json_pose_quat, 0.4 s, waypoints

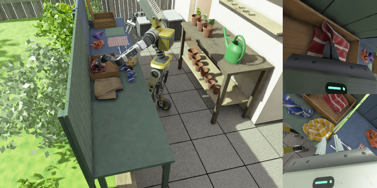R 458 -134 1108, 22 58 -79, 96 -1 26, 26. L 594 332 891, 74 3 -68, 50 -70 51, 3. Base. Camera -727 1748 2112, 36 -65 -66, -89 -46 -3
{"right": {"position": [0.458, -0.134, 1.108], "rotation": [0.122, -0.642, -0.695, -0.302], "gripper": 0.026}, "left": {"position": [0.594, 0.332, 0.891], "rotation": [0.144, 0.841, 0.361, 0.376], "gripper": 0.003}, "base": [0.000, 0.000, 0.000]}

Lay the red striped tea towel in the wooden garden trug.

{"right": {"rotation": [0.119, -0.642, -0.696, -0.299]}, "left": {"position": [0.584, 0.347, 0.863], "rotation": [0.148, 0.840, 0.362, 0.377], "gripper": 0.001}}
